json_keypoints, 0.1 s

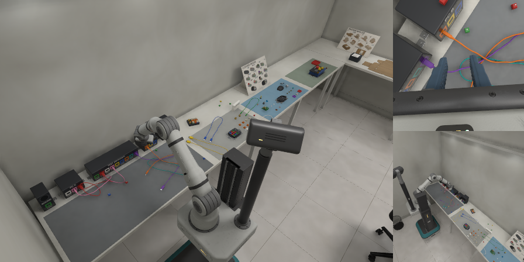R -52 -668 176, -37 -31 -88, -64 77 0, 35. Base. Camera 617 432 1419, -54 -52 -66, -72 69 6
{"arm": {"points": [-8.2, -630.9, 281.7, -34.5, -688.6, 176.1, -69.7, -646.7, 176.2]}, "base": [0.0, 0.0, 0.000]}

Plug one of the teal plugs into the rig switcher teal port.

{"arm": {"points": [-18.5, -613.3, 286.3, -58.2, -662.0, 180.0, -81.1, -609.0, 180.0]}}
